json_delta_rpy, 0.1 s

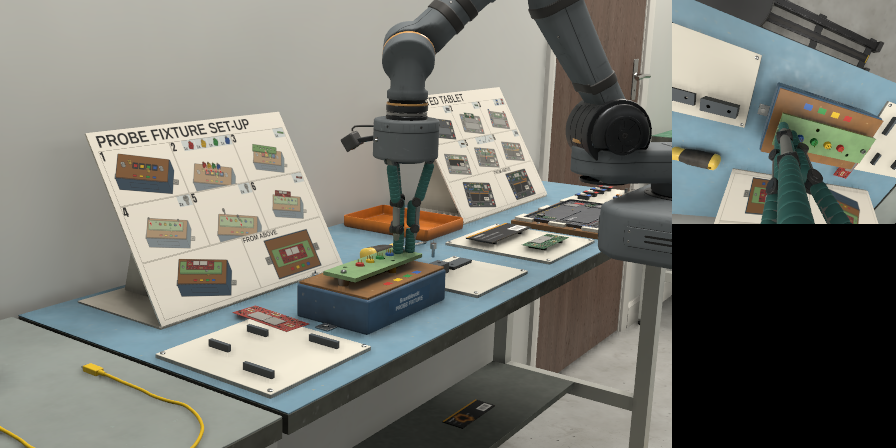R 396 350 85, 0 1 -100, -87 49 0, 8. Base. Camera -336 1474 429, 59 -77 -23, -79 -61 1

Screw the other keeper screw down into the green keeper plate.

{"arm": {"rotation": {"roll": 0.0, "pitch": 0.0, "yaw": -0.5}, "grip": 0.18}}
